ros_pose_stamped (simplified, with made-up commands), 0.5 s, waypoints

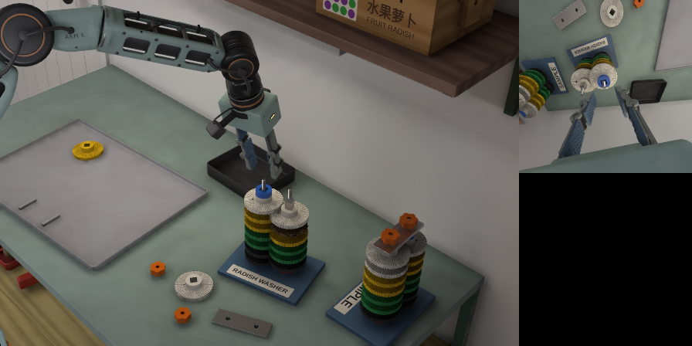R 672 -108 269, 28 5 -96, -21 98 -1, 45. Base. Camera -165 -939 1116, 57 57 -59, 71 -70 0
pose: {position: {x: 0.6723, y: -0.1077, z: 0.2694}, orientation: {x: -0.105, y: 0.984, z: 0.011, w: 0.143}}
gripper: {position: 0.0453}
base: {forward: 0.0000, left: 0.0000, turn_left: 0.000}

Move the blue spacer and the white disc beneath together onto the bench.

pose: {position: {x: 0.6724, y: -0.1090, z: 0.2049}, orientation: {x: -0.106, y: 0.984, z: 0.011, w: 0.143}}
base: {forward: 0.0001, left: -0.0001, turn_left: 0.000}
